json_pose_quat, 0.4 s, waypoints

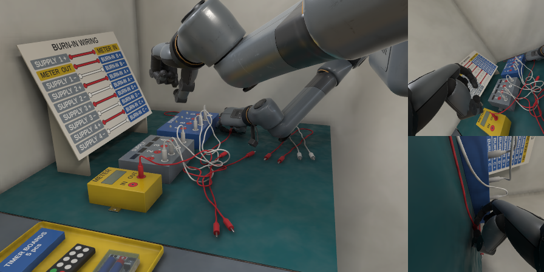R 493 -388 6, 15 -71 -68, 96 -6 27, 0, tips 15 35 107, 25 56 109, 6 44 69, -13 40 61. L 502 119 260, 30 -33 -89, -63 64 -45, 7, tips 17 -30 108, 25 -63 109, 6 -44 75, -13 -40 66. Base. Camera 252 762 424, 26 -90 -35, -96 -28 0
{"right": {"position": [0.493, -0.388, 0.006], "rotation": [0.352, 0.703, 0.589, -0.187], "gripper": 0.000, "thumb": [0.015, 0.035, 0.107], "index": [0.025, 0.056, 0.109], "middle": [0.006, 0.044, 0.069], "ring": [-0.013, 0.040, 0.061]}, "left": {"position": [0.502, 0.119, 0.260], "rotation": [0.081, -0.367, 0.901, -0.214], "gripper": 0.007, "thumb": [0.017, -0.030, 0.108], "index": [0.025, -0.063, 0.109], "middle": [0.006, -0.044, 0.075], "ring": [-0.013, -0.040, 0.066]}, "base": [0.000, 0.000, 0.000]}

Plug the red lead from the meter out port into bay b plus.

{"right": {"position": [0.492, -0.389, 0.023], "rotation": [0.351, 0.702, 0.590, -0.189], "gripper": 0.001, "thumb": [0.018, 0.041, 0.104], "index": [0.024, 0.049, 0.105], "middle": [0.006, 0.044, 0.065], "ring": [-0.013, 0.041, 0.057]}, "left": {"position": [0.503, 0.119, 0.260], "index": [0.026, -0.063, 0.109], "ring": [-0.013, -0.041, 0.066]}}
